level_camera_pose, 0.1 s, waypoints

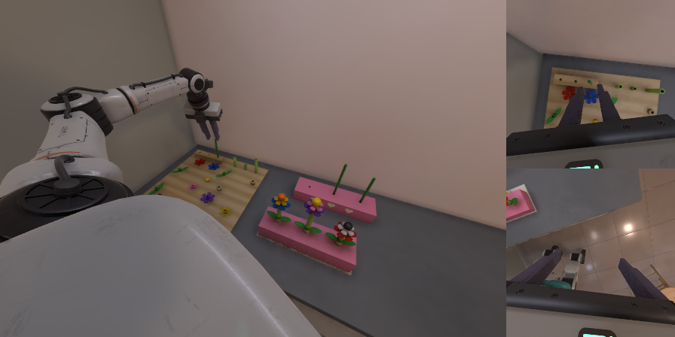R 384 211 -91, 0 100 0, 63 0 -78, 128. L -175 386 683, 6 94 34, 99 0 -17, 30. Base. Head 51 40. Camera 550, 0 64 77, 100 0 0
R596553227500600500563500422128 L456596421506594534599500483030 B500500500 E500500

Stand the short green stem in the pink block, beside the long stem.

L456600422506594533598500483030 E498500
